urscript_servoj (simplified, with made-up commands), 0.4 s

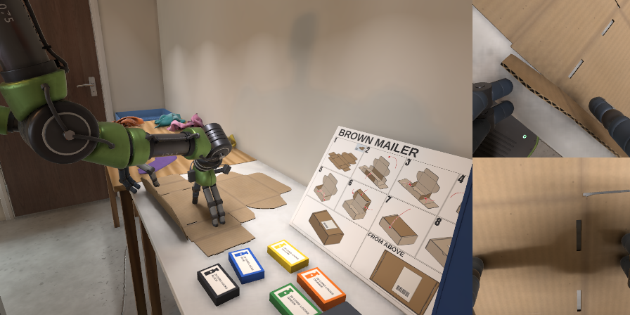R joints -11 5 76 40 -76 91, 480 -75 796, 2 -1 -100, 2 -100 1, 126, tips 0 -76 145, 12 74 147, -12 75 146. L joints -5 -32 105 64 -34 84, 364 134 826, 42 -9 -90, 55 -77 33, 72, tips 0 45 145, 12 -44 147, -12 -44 146. Torso joints 737. Base. Camera 139 -773 1222, 51 80 -32, 84 -54 -1
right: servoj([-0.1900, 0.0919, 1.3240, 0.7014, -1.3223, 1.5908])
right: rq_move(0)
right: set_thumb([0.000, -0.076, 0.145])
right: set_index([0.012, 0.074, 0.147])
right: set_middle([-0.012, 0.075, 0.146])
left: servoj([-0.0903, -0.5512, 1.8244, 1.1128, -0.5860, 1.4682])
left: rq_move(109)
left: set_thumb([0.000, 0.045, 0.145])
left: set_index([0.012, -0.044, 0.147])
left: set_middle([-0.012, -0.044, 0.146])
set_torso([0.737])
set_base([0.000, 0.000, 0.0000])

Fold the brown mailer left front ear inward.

right: servoj([-0.1866, 0.0987, 1.2742, 0.7151, -1.3101, 1.5495])
right: rq_move(17)
right: set_thumb([0.000, -0.068, 0.148])
right: set_index([0.012, 0.069, 0.149])
right: set_middle([-0.012, 0.055, 0.152])
left: servoj([-0.1216, -0.3586, 1.7869, 0.8824, -0.8477, 1.5914])
left: rq_move(108)
left: set_index([0.012, -0.044, 0.146])
left: set_middle([-0.012, -0.043, 0.146])
set_torso([0.735])
set_base([0.000, 0.000, -0.0005])
